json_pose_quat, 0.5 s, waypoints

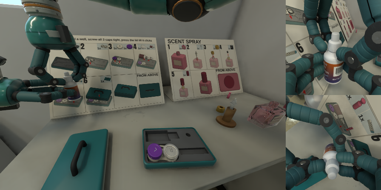R 499 116 131, 0 -1 -100, 84 -54 1, 16, tips 0 -20 130, 12 12 131, -12 14 131. L 495 122 111, 33 -93 -19, -94 -33 1, 25, tips 0 22 145, 12 -20 146, -12 -20 146. Base. Head -14 26. Camera 194 -23 218, 87 -22 -44, -25 -97 0
{"right": {"position": [0.499, 0.116, 0.131], "rotation": [0.004, 0.876, 0.482, 0.000], "gripper": 0.016, "thumb": [0.000, -0.020, 0.130], "index": [0.012, 0.012, 0.131], "middle": [-0.012, 0.014, 0.131]}, "left": {"position": [0.495, 0.122, 0.111], "rotation": [0.370, 0.631, -0.443, 0.519], "gripper": 0.025, "thumb": [0.000, 0.022, 0.145], "index": [0.012, -0.020, 0.146], "middle": [-0.012, -0.020, 0.146]}, "base": [0.000, 0.000, 0.000], "head": [-0.249, 0.450]}

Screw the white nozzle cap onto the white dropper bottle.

{"right": {"position": [0.498, 0.115, 0.130], "rotation": [0.004, 0.912, 0.409, 0.001], "gripper": 0.010, "thumb": [0.000, -0.016, 0.128], "index": [0.012, 0.008, 0.130], "middle": [-0.012, 0.012, 0.130]}, "left": {"position": [0.495, 0.121, 0.112], "rotation": [0.370, 0.630, -0.443, 0.520], "gripper": 0.010, "thumb": [0.000, 0.001, 0.136], "index": [0.012, -0.004, 0.141], "middle": [-0.012, -0.005, 0.141]}, "head": [-0.249, 0.448]}
